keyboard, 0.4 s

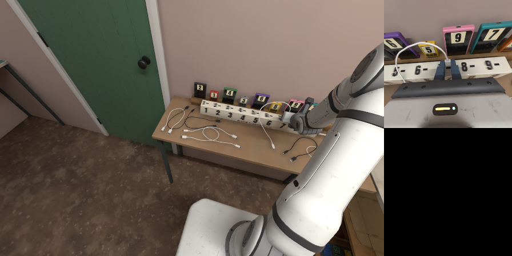R 490 598 558, 23 59 78, 96 0 -28, 14. Base. Camera 705, 0 78 62, 100 0 0

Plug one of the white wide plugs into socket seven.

> a1 f5 s2 x6
